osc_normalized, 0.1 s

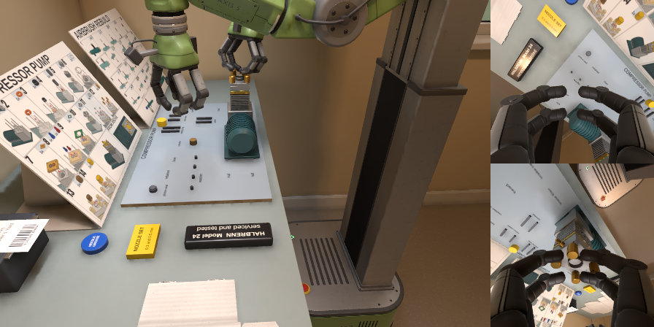R 361 -41 995, 17 21 -96, -79 61 -1, 21, tips 19 -18 130, 18 18 131, -18 18 131, -18 -18 131. L 490 239 1012, 0 0 -100, 65 -76 0, 15, tips 19 15 131, 18 -16 131, -18 -15 130, -18 15 130. Base. Camera 389 846 1278, -4 -83 -55, -100 5 0

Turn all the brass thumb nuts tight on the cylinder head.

[-0.002, -0.002, 0.008, 0.000, 0.000, 0.000, 0.67, 0.000, 0.000, 0.000, 0.000, 0.000, 0.000, 0.000, 0.000, 0.000, 0.000, 0.000, 0.000, 0.000, 0.000, 0.000, 0.000, 0.000, 0.000, 0.76, 0.000, 0.000, 0.000, 0.000, 0.000, 0.000, 0.000, 0.000, 0.000, 0.000, 0.000, 0.000, 0.000, 0.000, 0.000]
